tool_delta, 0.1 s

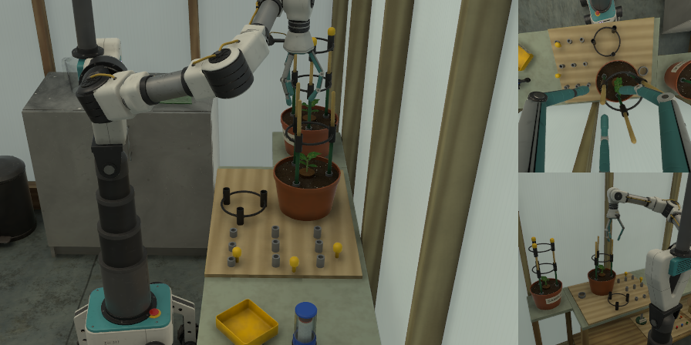R 115 840 1781, 1 100 -1, 59 0 81, 63, tips 0 -39 200, 32 19 200, -33 19 200. Base. Camera 2074, 0 52 85, 100 0 0

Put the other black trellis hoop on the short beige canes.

R537494486500500496531t500483500i516509500m485509500
